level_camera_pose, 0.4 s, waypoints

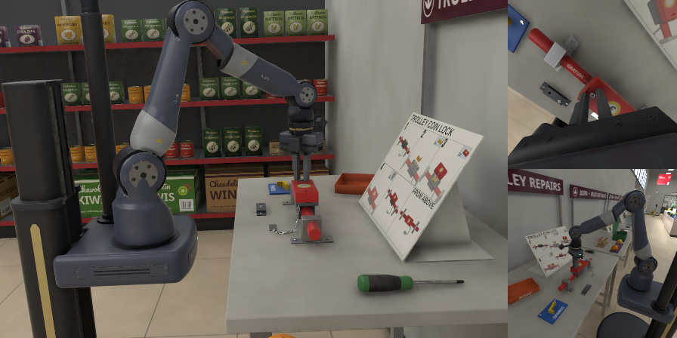R 120 322 1256, 0 100 1, 86 0 -51, 17. Base. Camera 432, -1 23 97, 100 4 0
R530580564500600501586500449017 B500500500

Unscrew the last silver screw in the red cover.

R530580564500600501587500451000
